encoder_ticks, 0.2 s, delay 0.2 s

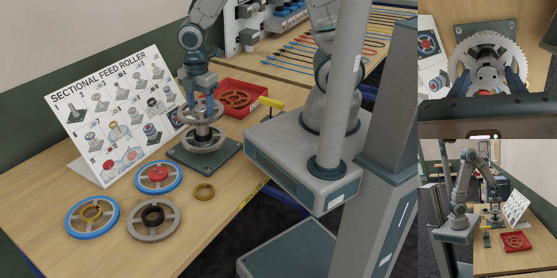R joints -49 15 1 131 -1 35 121, 295 277 161, 0 -1 -100, -94 -33 1, 61. Torso joints 564. Base. Camera -476 663 682, 71 -37 -59, -51 -86 -7
1492,2219,2059,3533,2041,2445,3424,61,564,0,0,2048

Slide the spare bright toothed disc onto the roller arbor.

1490,2291,2056,3552,2040,2353,3425,51,564,0,0,2048
